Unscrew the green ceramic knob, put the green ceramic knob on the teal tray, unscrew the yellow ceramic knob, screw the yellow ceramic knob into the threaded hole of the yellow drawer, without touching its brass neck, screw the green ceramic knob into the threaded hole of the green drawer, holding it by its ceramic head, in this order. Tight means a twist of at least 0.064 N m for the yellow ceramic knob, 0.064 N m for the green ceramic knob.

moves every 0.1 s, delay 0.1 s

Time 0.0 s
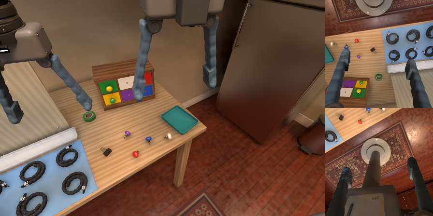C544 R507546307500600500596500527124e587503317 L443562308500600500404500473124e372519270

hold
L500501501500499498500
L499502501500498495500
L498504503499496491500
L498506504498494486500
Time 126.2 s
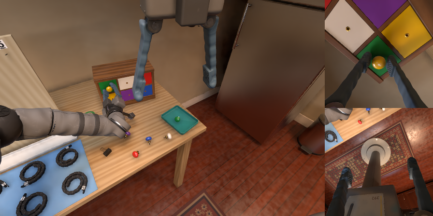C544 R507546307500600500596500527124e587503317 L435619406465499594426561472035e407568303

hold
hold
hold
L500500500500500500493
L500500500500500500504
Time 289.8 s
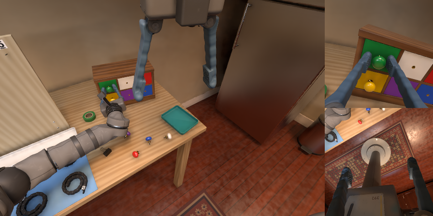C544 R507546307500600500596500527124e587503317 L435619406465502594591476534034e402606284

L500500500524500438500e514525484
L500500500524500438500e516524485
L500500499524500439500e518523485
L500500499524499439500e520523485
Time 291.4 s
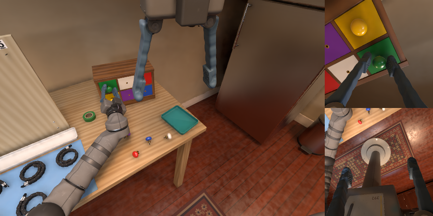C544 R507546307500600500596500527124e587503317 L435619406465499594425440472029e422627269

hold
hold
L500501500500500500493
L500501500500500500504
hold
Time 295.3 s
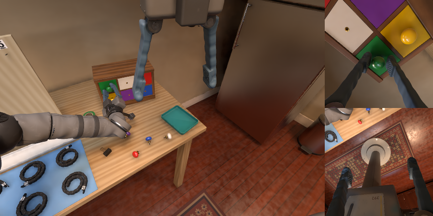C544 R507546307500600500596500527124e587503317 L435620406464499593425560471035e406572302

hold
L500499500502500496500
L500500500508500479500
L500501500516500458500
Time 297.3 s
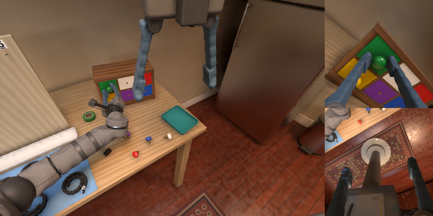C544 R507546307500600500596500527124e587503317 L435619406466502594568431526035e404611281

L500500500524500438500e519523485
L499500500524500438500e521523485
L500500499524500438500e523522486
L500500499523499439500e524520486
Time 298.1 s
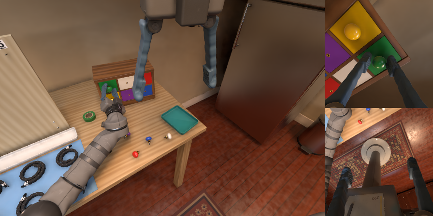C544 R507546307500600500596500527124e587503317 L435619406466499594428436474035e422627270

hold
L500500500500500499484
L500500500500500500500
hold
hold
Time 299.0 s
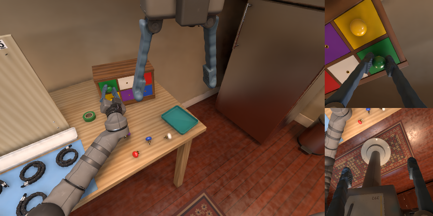C544 R507546307500600500596500527124e587503317 L435619406466499594425440472024e422628269

L500500500500500500504
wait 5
L500500501492500521500
L500500501484500543500
L500500501478500558500e474482513
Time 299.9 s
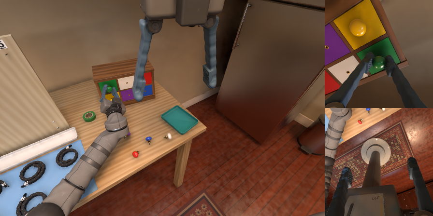C544 R507546307500600500596500527124e587503317 L435619406466499594429435474024e421627269

L500500501477500561500e473479515
L500500501477500562500e475478516
L500501501477500562500e477478515
L500501501477500562500e480477515
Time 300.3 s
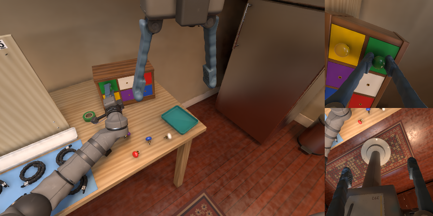C544 R507546307500600500596500527124e587503317 L435619406466500594493400498024e412621274

L500501501476500562500e482476516
L500501501476501562500e483475516
L501501501476501562500e485475516
L500501501476501562500e487474516
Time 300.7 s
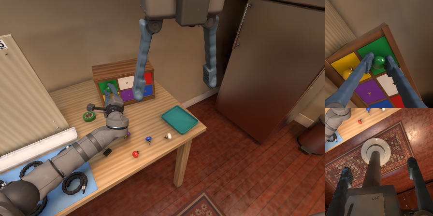C544 R507546307500600500596500526124e587503317 L435619406465501594564427525024e406612280

L500501501476500562500e490474516
L500501501476501562500e491473516
L500501501477501562500e493472516
L500501501477501562500e495472516
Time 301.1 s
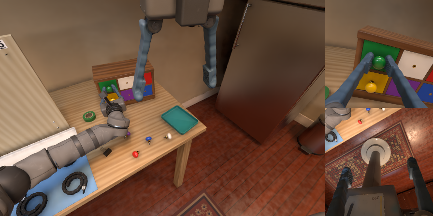C544 R507546307500600500596500527124e587503317 L435619406464502593593501536024e402603285

L500501500476500562500e497472516
L500501500476500562500e499472516
L500501501476500562500e501471516
L500501501476500562500e502471516
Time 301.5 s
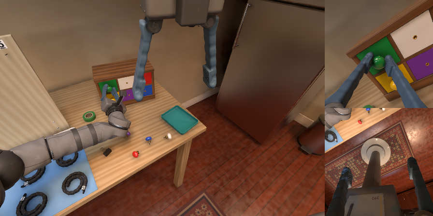C544 R507546307500600500596500527124e587503317 L435619406464501593554581521024e400591293

L499501501476500561500e504471515
L499501501477500561500e506471515
L499501501477500561500
L500501501476500562500
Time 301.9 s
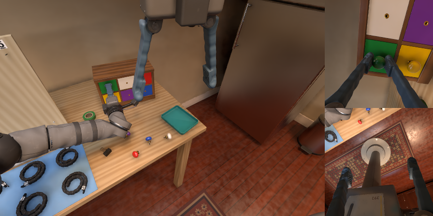C544 R507546307500600500596500527124e587503317 L435619406463500593490599497024e402583297

L500501500477500558500
L500500500484500541500
L500500500491500522511
hold
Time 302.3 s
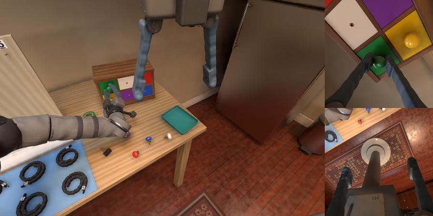C544 R507546307500600500596500527124e587503317 L435619406464499593427563473024e405573301

hold
L500500500
L500500500502500496500
L500500500509500478500
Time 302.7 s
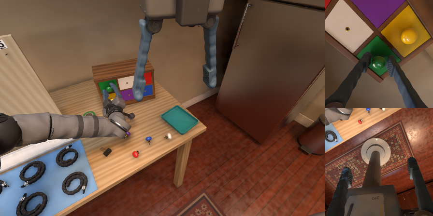C544 R507546307500600500596500527124e587503317 L435619406464499593425560472035e405573301

L500500500516500458500
L500500500521500444500e491525488
L500500500523500439500e491526487
L500500500524500439500e493527486
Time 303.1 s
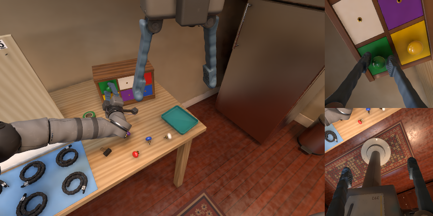C544 R507546307500600500596500527124e587503317 L435619406463500593458589483035e403578299

L499500500524500439500
L499500500524500439500
L500500500524500439500
L500500499524500439500
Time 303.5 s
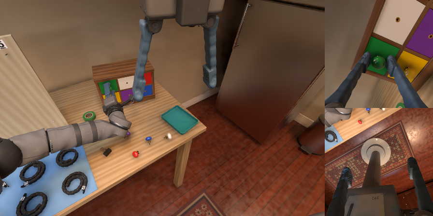C544 R507546307500600500596500527124e587503317 L435619406463501593533594512035e401589294

L500500499524500439500e501527485
L500500500524500439500e502525485
L500500500525500439500e504525485
L501500500524500438500
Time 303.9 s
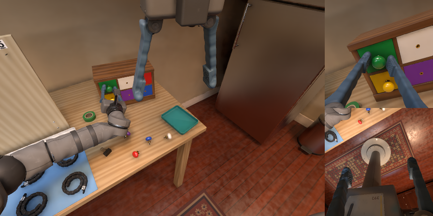C544 R507546307500600500596500527124e587503317 L435619406464502593587538533035e401599288

L501500500524500438500
L500500500524500439500
L500501499524500439500e512525484
L499501499524500439500e513523485
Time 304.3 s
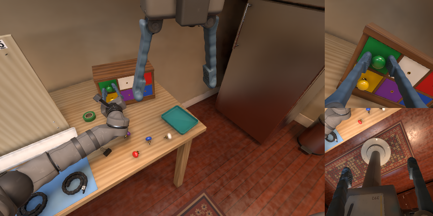C544 R507546307500600500596500527124e587503317 L435619406465502594584456532035e404609282

L500499500524500439500e515523485
L500500500524500439500e519523485
L500500500524500438500e521523485
L500500499524500438500e523522486
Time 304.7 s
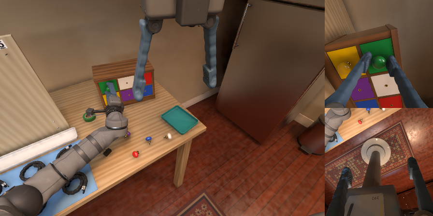C544 R507546307500600500596500527124e587503317 L435619406466501594527404510035e409617277

L500500499523500438500e524520486
L500500499523500439500e526519487
L500500500522500442500e526516488
L500500500516499460500e519511492
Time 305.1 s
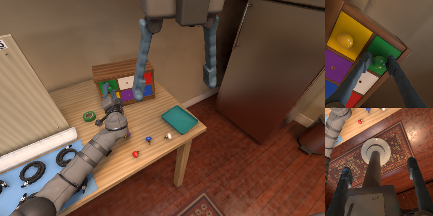C544 R507546307500600500596500527124e587503317 L435619406466500594443420479035e420626270

hold
hold
L500500500500500500484
L500500500500500500500
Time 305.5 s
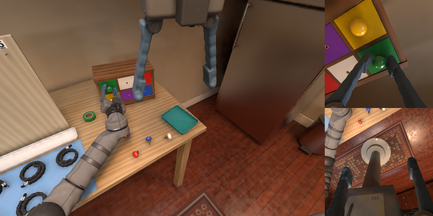C544 R507546307500600500596500527124e587503317 L435619406465499594425440472035e422627269

hold
hold
hold
hold
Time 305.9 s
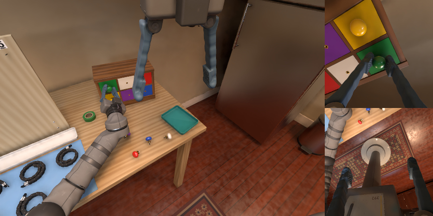C544 R507546307500600500596500527124e587503317 L435619406465499594425440472024e422627269

L500500500500500500493
L500500500500500500504
hold
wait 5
L500500500492500522500
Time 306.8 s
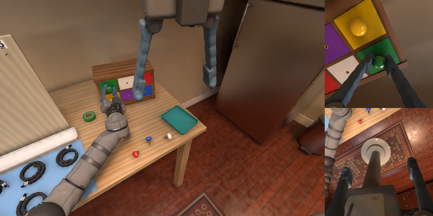C544 R507546307500600500596500527124e587503317 L435619406465499594425440472024e422627269

L500500501484500543500
L500500501478500558500e474483512
L500500501477500561500e473480514
L501500501477500562500e474478515
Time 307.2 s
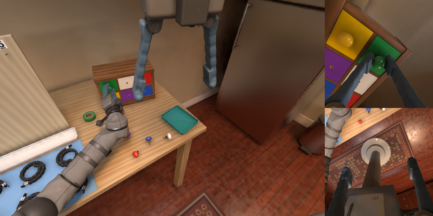C544 R507546307500600500596500527124e587503317 L435619406466500594466407487024e417624272

L501501501477501561500e477478515
L501501501476501561500e479477515
L501501501476500562500e482476515
L501501501477500562500e484476516
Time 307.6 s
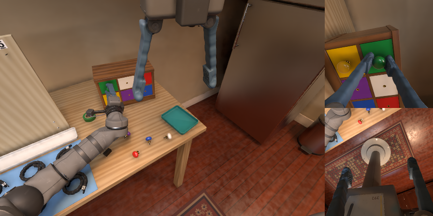C544 R507546307500600500596500526124e587503317 L435619406465501594549415519024e407614278

L500501501477500562500e486475516
L500501501476501561500e487474516
L500501501476501562500e489474516
L500501501476500562500e491473516
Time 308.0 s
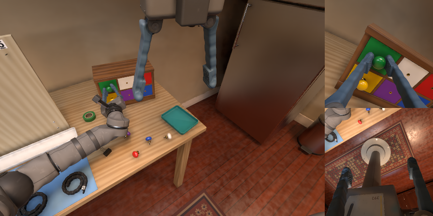C544 R507546307500600500596500527124e587503317 L435619406465501594592481535024e402605284

L500501501477500562500e494473516
L500501501477500561500e495472516
L500501500476500561500
L500501500476500561500
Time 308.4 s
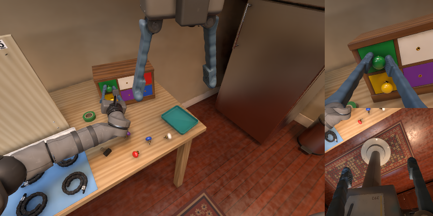C544 R507546307500600500596500527124e587503317 L435619406464501593580551531024e401598288

L500501500476500562500
L500501501476500562500
L500501501476500561500e504470516
L499501501477500561500e505469516
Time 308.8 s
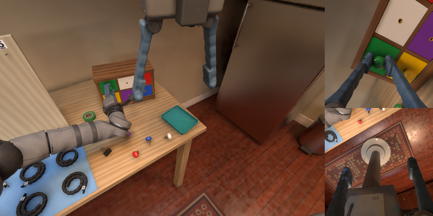C544 R507546307500600500596500527124e587503317 L435619406463500593509600504024e401586295

L499501501477500561500e507468515
L500501501476500561500
L500501501477500558500
L500500500484500541500
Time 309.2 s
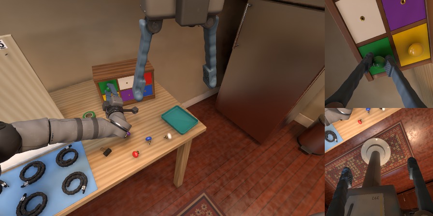C544 R507546307500600500596500527124e587503317 L435619406464499593438575477024e404575301

L500500500491500522511
hold
hold
L500500500
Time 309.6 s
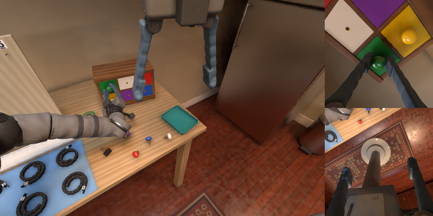C544 R507546307500600500596500527124e587503317 L435619406464499593425560472034e405572302

L500500500502500496500
L500500500508500478500
L500500500516500458500
L500500500521500444500
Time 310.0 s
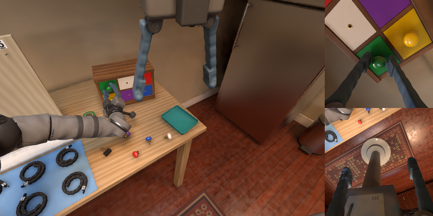C544 R507546307500600500596500526124e587503317 L435619406464500593442578478035e404576300

L500501500523500439500e491528486
L500500500524500439500e493527486
L500500500524500439500e494528486
L500500500524500439500e496529485
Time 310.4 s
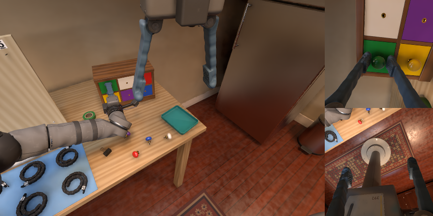C544 R507546307500600500596500527124e587503317 L435619406463501593514599504035e401586295

L500500500524500439500e497529484
L499500500525500439500e499528484
L500500499525500439500e501528484
L500500499524500439500e502527484
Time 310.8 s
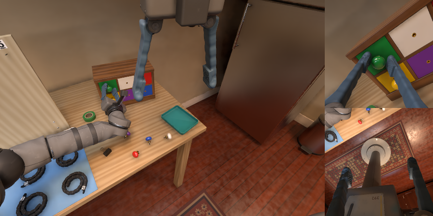C544 R507546307500600500596500527124e587503317 L435619406464501593572564527035e400594291

L500500500524500439500e504527484
L500500500524500438500e506527484
L501500500524500438500e508527484
L501500499524500439500e510526484
